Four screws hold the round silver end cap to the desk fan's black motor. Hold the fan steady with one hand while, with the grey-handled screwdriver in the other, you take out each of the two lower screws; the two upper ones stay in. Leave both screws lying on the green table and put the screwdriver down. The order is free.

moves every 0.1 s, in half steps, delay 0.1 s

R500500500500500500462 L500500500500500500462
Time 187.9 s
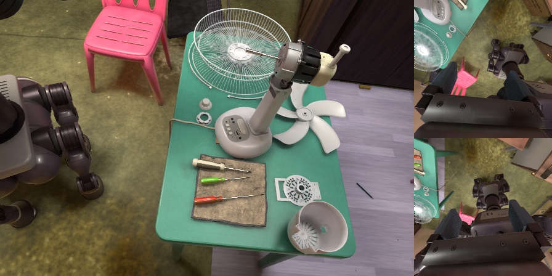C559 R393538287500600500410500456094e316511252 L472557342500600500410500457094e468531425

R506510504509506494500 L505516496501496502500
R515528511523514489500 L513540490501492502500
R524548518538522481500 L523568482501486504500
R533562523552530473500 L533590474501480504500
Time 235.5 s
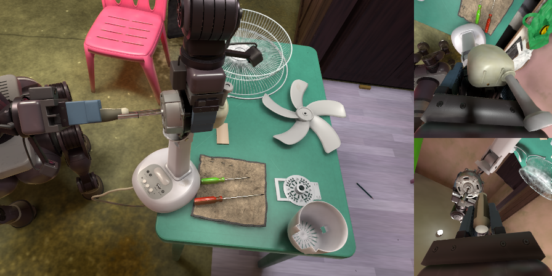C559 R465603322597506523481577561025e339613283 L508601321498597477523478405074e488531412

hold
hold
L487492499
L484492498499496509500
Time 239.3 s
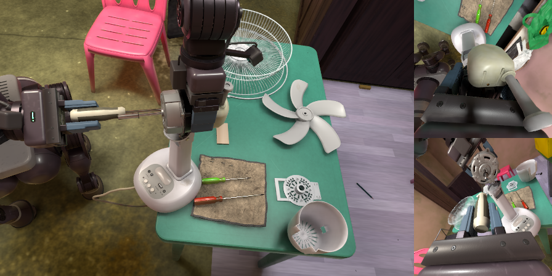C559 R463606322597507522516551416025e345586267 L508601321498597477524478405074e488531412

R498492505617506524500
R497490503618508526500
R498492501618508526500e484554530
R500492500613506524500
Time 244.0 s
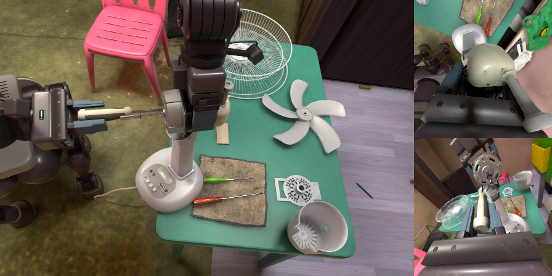C559 R466607322598505521519524405025e349584269 L508601322499598478523479405075e488531412

R511496506 L477492492497496514500
R506496504 L484494493496498512500
R501498502 L490494496498500512500
R494498500 L492494497497500510500
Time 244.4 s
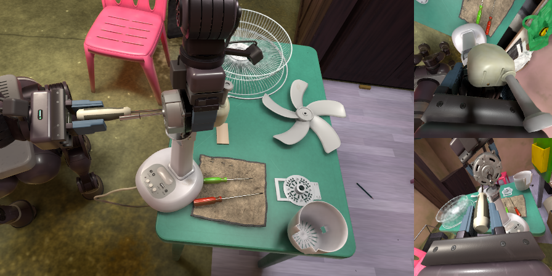C559 R466607322598505521519524405025e348584269 L508601322499598478524479405074e488531412

R491498499 L495496498498500507500
hold
L497496499
hold
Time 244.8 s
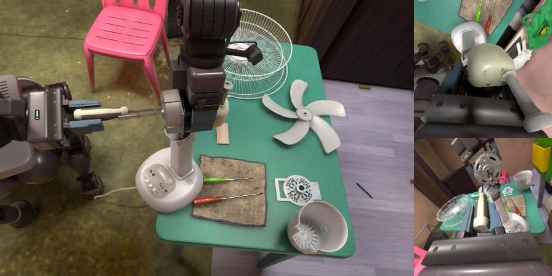C559 R464607322597505522520524405025e347584268 L508601322498597477524478405074e488531412

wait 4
R499498498
hold
hold
R500500500
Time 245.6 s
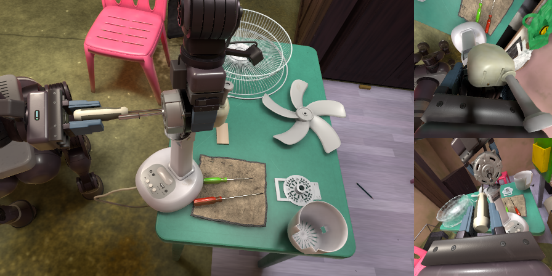C559 R465607322597505522520524405025e347584268 L508601321498597477524478405074e488531412

hold
hold
R502500499
R506502500501498497500 L496496500
R509500501 L493496498500500506500
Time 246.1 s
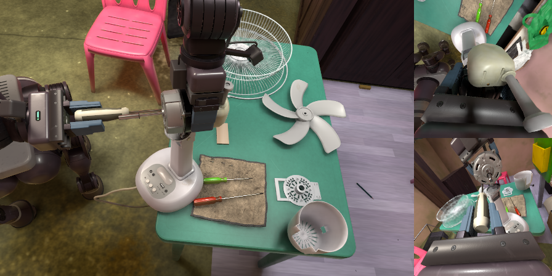C559 R465607322597505522520523405025e347584268 L508601321498597477524478405074e488531412

R508500503497498497500e509498507 L490496497498498507500
R507496502472500494500e520466501
R509496501445498487500
R509496496427498484500e530436499
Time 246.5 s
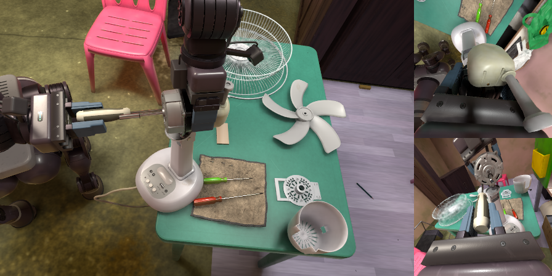C559 R466608321597504522522511403025e348584269 L508601322498597477524478405074e488531412

R509494496417496481500e536426503
R510492494413496481500e539420506
R511492496414498478500e537426513
R509492496424498481500e535436518
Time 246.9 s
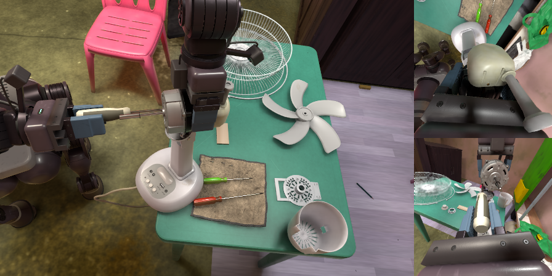C559 R466607320597505523522453414025e353570268 L508601322498597477524478405074e488531412

R509492496436498485500e531446518
R510494498461500490500e521468515
R509496501e513490510
Re507500506
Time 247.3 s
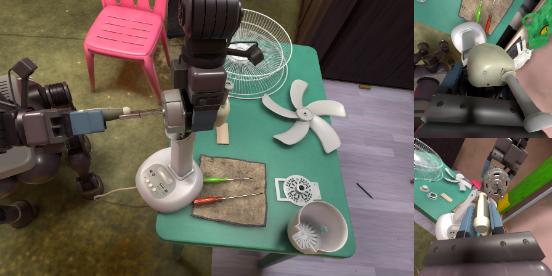C559 R466607319597504523518424438025e358559270 L508601322498597477524478405074e488531412

R509496501499502498500 L486496497500498506500
hold
hold
R507496502473500491500
R507496502443500486500e527458526
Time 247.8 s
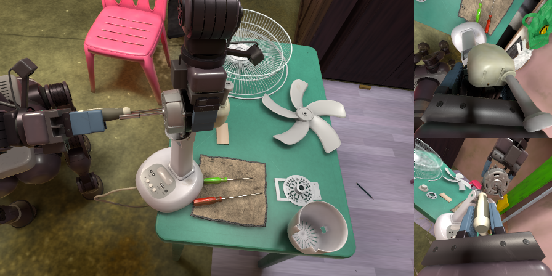C559 R466607319597504523518423438025e358559270 L508601322498597477523478405074e488531412

R509494501424500481500
R509492501415498480500e538438541 L490496497
R509492501412498479500e535446540
R509492501413498481500e524464529
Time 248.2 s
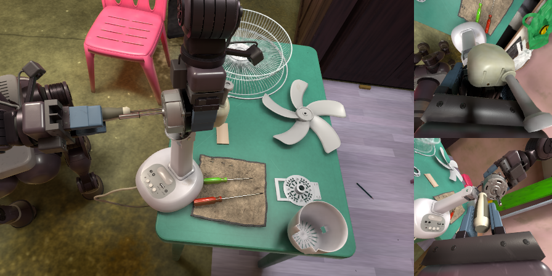C559 R466606319597503522507402482025e363549275 L508601322498597477523478405074e488531412

R510494503422498482500e509490512
R507494502434498485500e504498505
R508496503460500492500
hold
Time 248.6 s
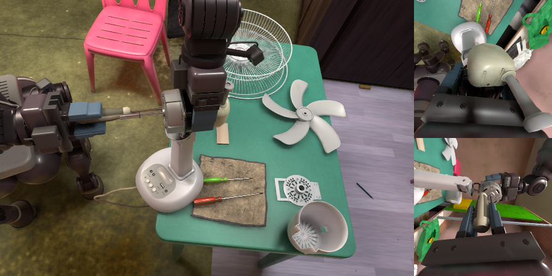C559 R466605319597503523494407536025e366544278 L508601322498597477523478405074e488531412

hold
hold
R507498502471500492500e500508500
R507496502441500487500e500506500
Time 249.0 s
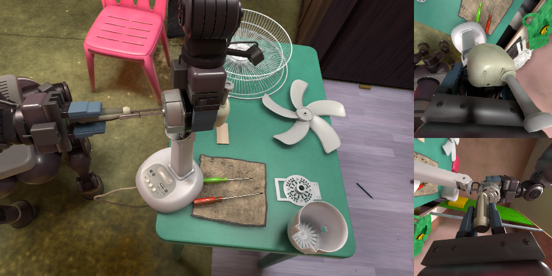C559 R466605319597503523493409542025e366544278 L508601322498597477523478405074e488531412

R508494503422498483500e504498505
R508492503415498482500e501498504
R507494506412500479500e504500505
R507496506412500479500e508498510
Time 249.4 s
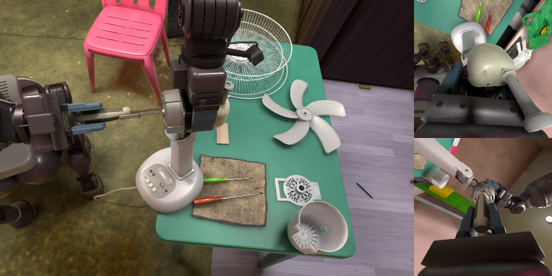C559 R466604320597503523483441579025e365544277 L508601322498597477523478405074e488531412

R507496506422498482500e507500508
R509496505436498485500e505500507
R508496503461500490500e504504505
hold
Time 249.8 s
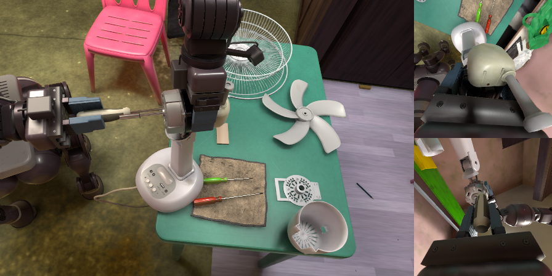C559 R466604321597503524477493597025e365543278 L508601321498597477523478405074e488531412

hold
R509498501499502498500
hold
hold
R499498498 L490496497
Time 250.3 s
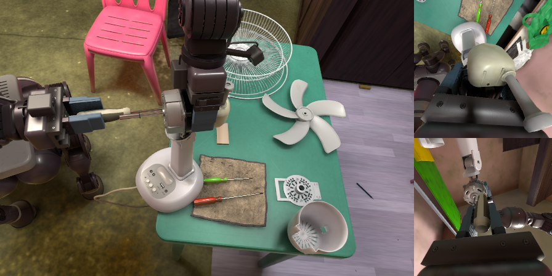C559 R466604321597503524476500597025e365544278 L508601322498597477523478405074e488531412

R490498496507502502500 L493496498500498506500
R490500491547504509500 L496496500
R496500489589504518500e461562455
R497504488611504525500e454584454
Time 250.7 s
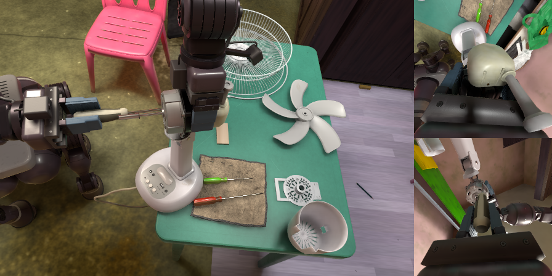C559 R464604320597503522479478595025e363546275 L508601322498597477524478405074e488531412

R499504492615504525500e452590461
R498508494615504525500e452600472
R499508496615504525500e452604482
R499506496615504525500e455606494
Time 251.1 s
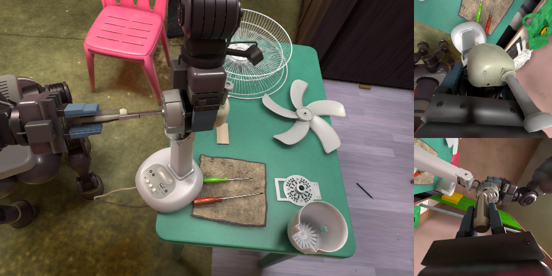C559 R465605319597503522492412547025e354564267 L508601321498597477524478405074e488531412

R498508501617504524500
R497506503615504525500
R496506506615504525500e470588521
R498504507615504525500
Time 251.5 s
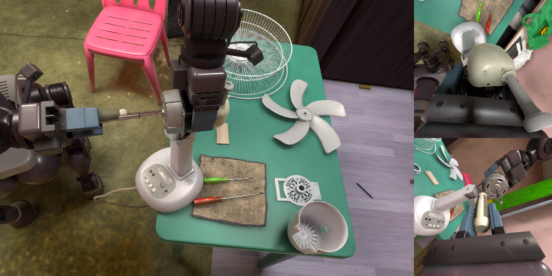C559 R465606319598504522511407466025e345587268 L508601321498597477524478405074e488531412

R498506507615504525500
R498504507615504525500
R497500508615504525500
R497498510615504525500e490542528
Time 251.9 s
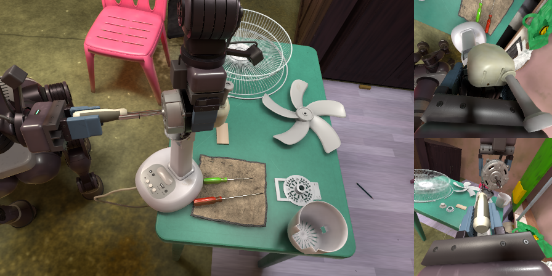C559 R464607320597504522522466409025e340602274 L508601321498597477524478405074e488531412

R497498508614504526500
R497496508614504526500
R498496507610504523500
R500496504585504518500
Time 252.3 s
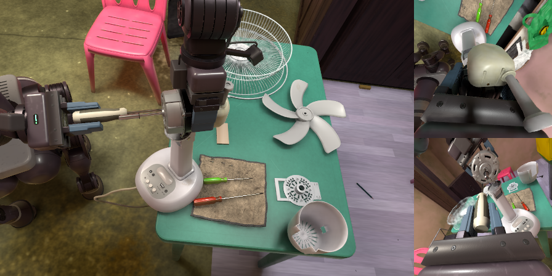C559 R464607321597504523518549414025e338610279 L508601321498597477524478405074e488531412

R499496503555502513500
R498498501526500507500
hold
hold
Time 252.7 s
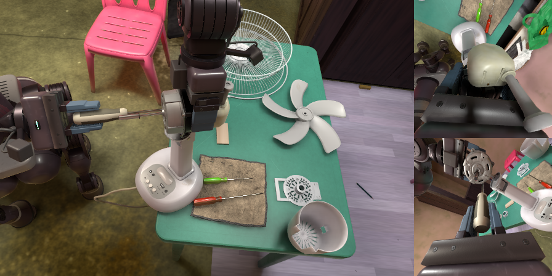C559 R464607322597504523512577437025e337614284 L508601321498597477524478405074e488531412

R500498500
hold
R504498499
R508498499500498500500
R512498502 L493496498
R509498505497498499500 L490496497500500506500
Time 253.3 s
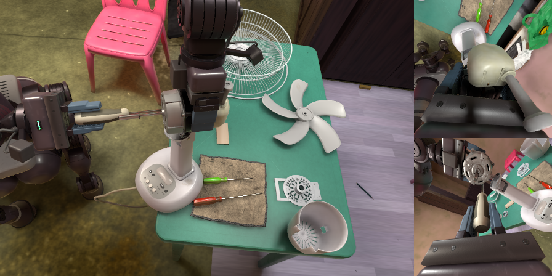C559 R465606322597504523512576437025e338614283 L508601321498597477524478405074e488531412

R506500504478498494500
R508500503454498488500
R509500501429496483500
R508500499409496478500
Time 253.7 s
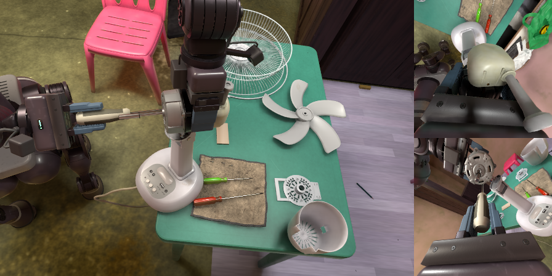C559 R465607322597504524515565426025e339612282 L508601321498597477523478405074e488531412

R507500497393494474500e515458473
R509498496383494471500e518454474
R509496496379494471500e519448473
R509494496379496471500e520448475
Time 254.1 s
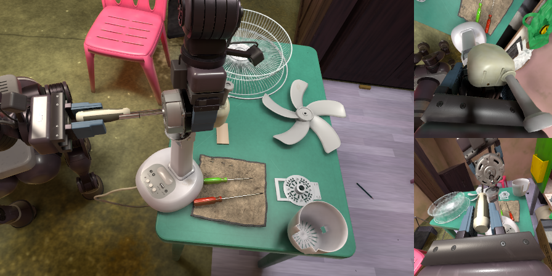C559 R466607320597504524524497403025e340605277 L508601321498597477523478405074e488531412

R507492497379496471500e523444476
R509492496379496471500e525434475
R509490496379494471500e528426478
R507490497379496471500e533416480
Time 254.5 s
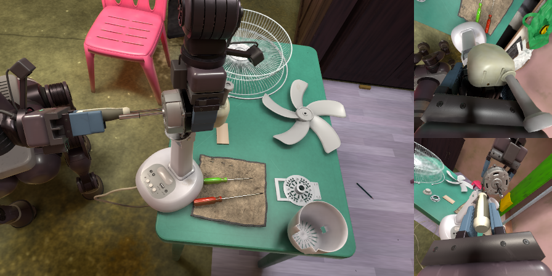C559 R466606319597504523517421442025e344593270 L508601321498597477523478405074e488531412

R506490500379496471500e540402486
R506490500380496468500e543398496
R507490502378496469500e548392507
R508490503378496469500e552392518
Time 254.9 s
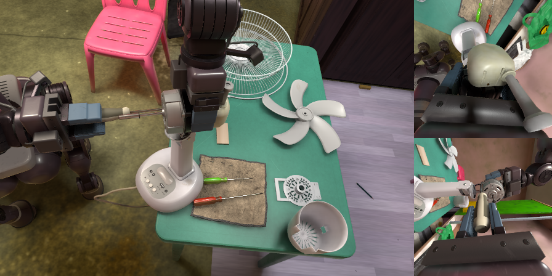C559 R466605319597503524498403523025e350574267 L508601321498597477523478405074e488531412

R507492506379496471500e553396531
R507492508382496469500e553406541 L488496498
R506494510395498473500e549420547
R506496510411498477500e541440544
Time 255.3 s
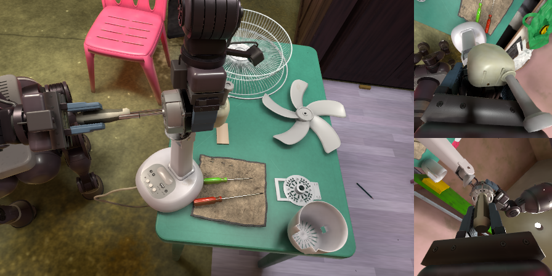C559 R466604320597503524480455587025e360553271 L508601321498597477523478405074e488531412

R498498505447498485500e521466526 L493496498
R490500497485498495500 L495496498500498506500
R491500493542502509500
R496500489588504521500e461562455
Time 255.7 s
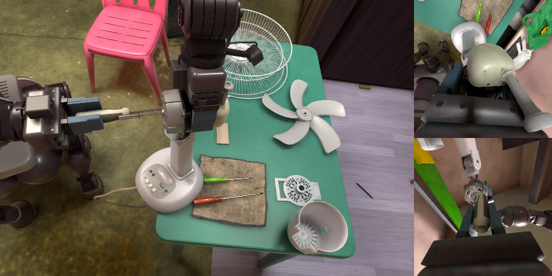C559 R465604321597503524476495597025e364544276 L508601321498597477524478405074e488531412

R499502487612504527500e454582454
R498502490614504526500e453590463
R498504494614504526500e453598474 L496496500500500504500
R499504496614504526500
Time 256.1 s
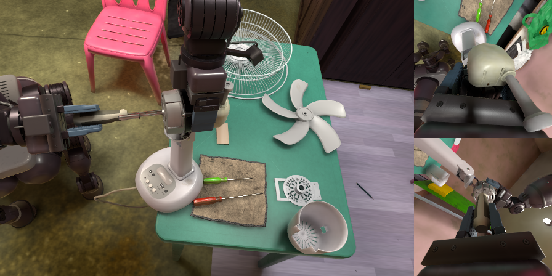C559 R465604319597503523486430570025e356560268 L508601321498597477524478405074e488531412

R499506496616504527500e457602495
R498508501616504527500
R497506503614504526500
R498506505614504526500
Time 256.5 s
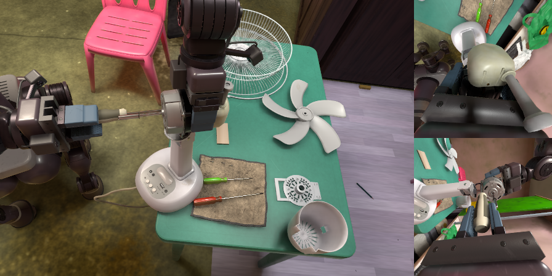C559 R465605318597504523505400494025e347580266 L508601321498597477524478405074e488531412

R498506505614504526500e477574524
R498506507614504528500
R498504507614504528500
R497502510614504526500
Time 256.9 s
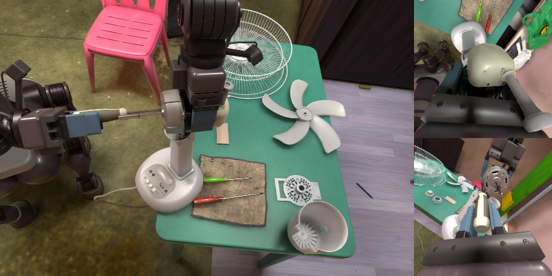C559 R465607319597504523521439423025e342596271 L508601321498597477524478405074e488531412

R497500510614506526500
R497498508614504526500
R497498508612504527500
R497498508607504526500e493532526
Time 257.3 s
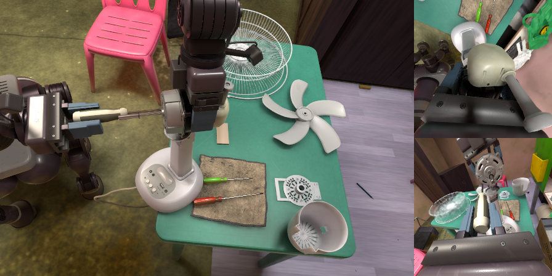C559 R464607320597504524522520405025e339607277 L508601321498597477524478405074e488531412

R498496505584504521500
R499496503555502513500
R498498501526500505500
R498500501509500501500
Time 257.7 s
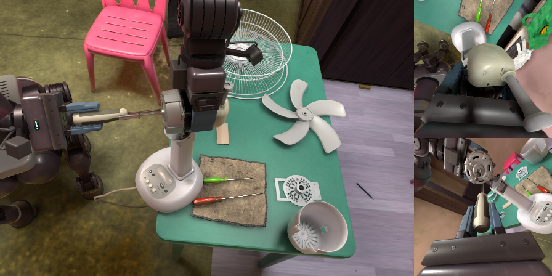C559 R464606321597504524513574434025e338612282 L508601321498597477524478405074e488531412

hold
hold
R504498500
R509500501 L496496500
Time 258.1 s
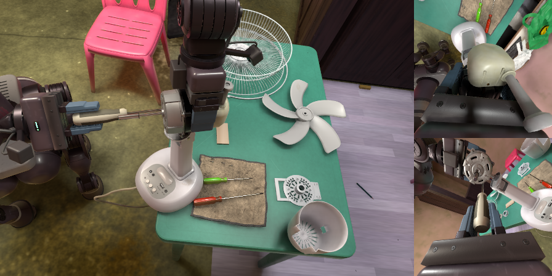C559 R464606322597504524513577437025e337613282 L508601321498597477524478405074e488531412

R510498504 L493496498500500506500
R508498503496500500500 L491496499
R508498503478500494500 L488496498500498506500
R507500502454498488500
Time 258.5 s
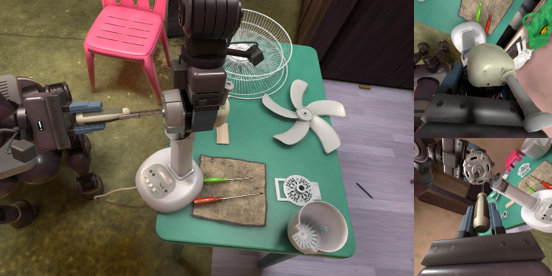C559 R465606322597504524513576436025e339613283 L508601321498597477523478405074e488531412

R508500499429498483500
R507500497408496479500
R509500494393496474500e516460474
R509498494383496471500e518456474
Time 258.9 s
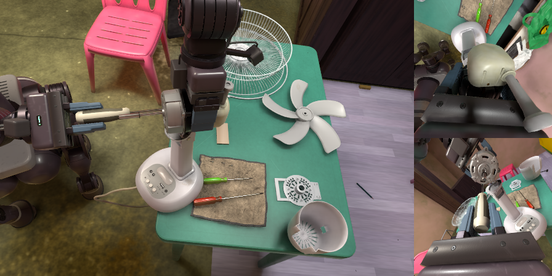C559 R465607321597504524521538410025e339609279 L508601322498597477523478405074e488531412

R510496494379496471500e520450475
R509494494379496471500e521448477
R509492494379496471500e523442476
R509490494379496471500e526434474
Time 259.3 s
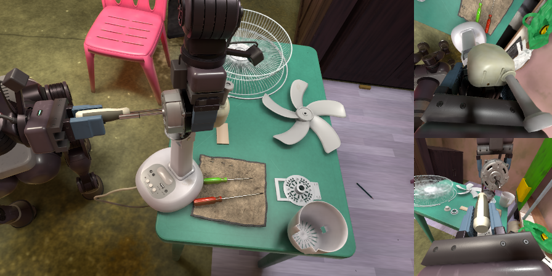C559 R466607320597504524523455414025e342599273 L508601322498597477523478405074e488531412

R509490496378496469500e530424477
R507488497378496469500
R508488499379496471500
R508488499380496470500e544396497
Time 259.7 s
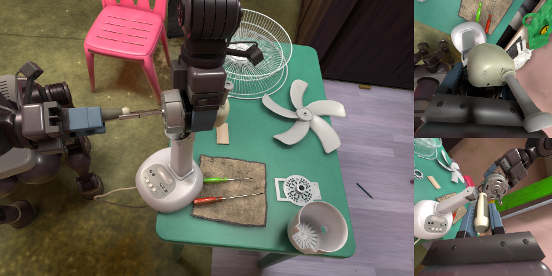C559 R466606319597504523508402480025e347584268 L508601322498597477524478405074e488531412

R507490502380496468500e549396509
R508488503378498469500e553392520
R507490506378498469500e554398532
R507492508380496470500e552406544
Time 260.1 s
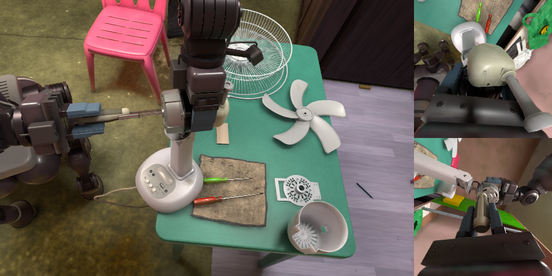C559 R466604319597503524488422561025e355562268 L508601322498597477524478405074e488531412

R506494509393496474500e547422548
R506496509411498477500e539440545
R498498505447498487500e523466525 L493496498500498506500
R491500499488498496500 L495496498
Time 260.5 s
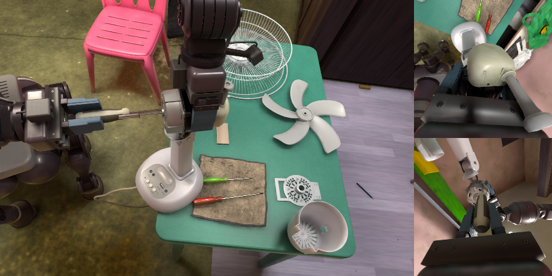C559 R465604321597503523477487597025e364545276 L508601322498597477523478405074e488531412

R490498491542500509500 L497496497
R495498487587504519500e461558457
R499500487609504525500e455576458
R499502492614504526500e453588463 L496496500
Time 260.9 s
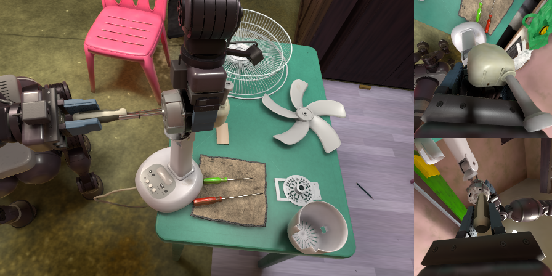C559 R464604319597503523479465591025e361550272 L508601321498597477524478405074e488531412

R497504493615504525500e452596472 L496496500500500504500
R499506496616504527500e454602482 L496496500
R499506498614504528500
R498508501614504526500e460602503
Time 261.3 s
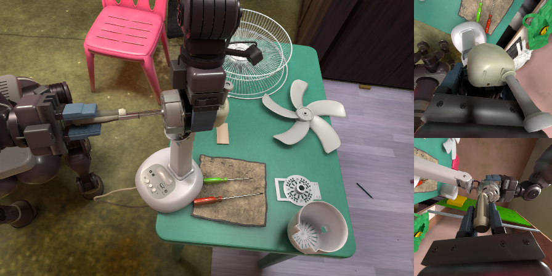C559 R465604318597503523495407535025e351569266 L508601321498597477524478405074e488531412

R498506501615504525500e465596514
R499506503615504525500
R498506507614504526500
R497506510614504526500
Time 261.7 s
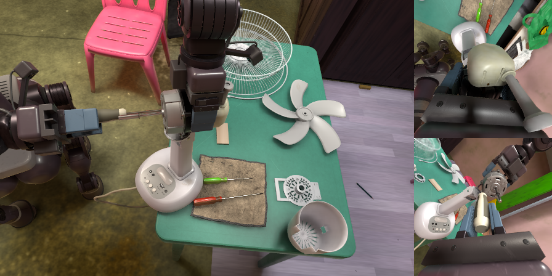C559 R465606318597503523514412455025e344589268 L508601321498597477524478405074e488531412

R497504508614504526500
R497504508614504526500e486550525
R497500508614504526500
R497500510614504526500
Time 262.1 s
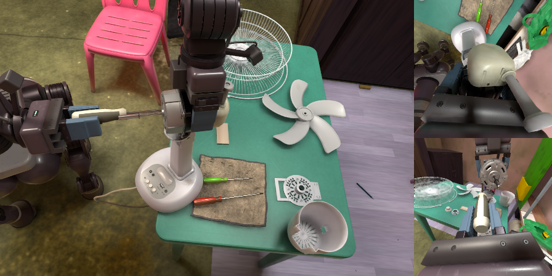C559 R464607320597504523523477405025e340602274 L508601321498597477524478405074e488531412

R497498508614504526500
R497496508609504525500
R498496505583502519500
R499498503554502511500
